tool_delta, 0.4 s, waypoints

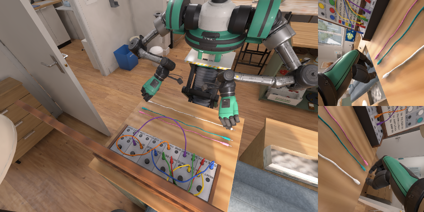R -109 572 592, -43 87 23, -47 0 -88, 8, tips 15 30 124, 15 63 125, 6 44 74, -10 40 66, -21 39 60. L 279 571 384, 43 87 -23, 47 0 88, 7, tips 15 -31 124, 15 -62 125, 7 -43 74, -10 -41 66, -22 -39 60. Base. Camera 635, -6 73 68, 100 8 0

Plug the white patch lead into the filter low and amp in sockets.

R503488510496479503499i500500500m500500500r500500500l499500500 L505513510504479498501t500500500i500500500m500500500r500500500l501500499 B500500500
